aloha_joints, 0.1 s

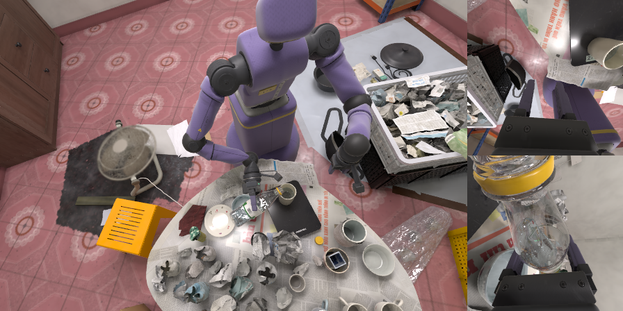R joints 45 49 -79 106 134 75 -146, 446 -200 135, 93 -24 -27, 21 -26 94, 60. L joints 66 23 -41 97 47 -114 26, 448 102 204, 0 0 -100, -34 -94 0, 34. Torso joints 5. Camera 649 -246 944, -48 4 -88, 33 93 -13
[1.159, 0.397, -0.723, 1.697, 0.823, -1.996, 0.455, 0.50, 0.786, 0.855, -1.381, 1.852, 2.345, 1.310, -2.548, 0.88, 0.005]

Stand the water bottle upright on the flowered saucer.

[1.159, 0.397, -0.724, 1.697, 0.823, -1.996, 0.455, 0.50, 0.780, 0.983, -1.340, 1.971, 2.405, 1.216, -2.438, 0.74, 0.005]
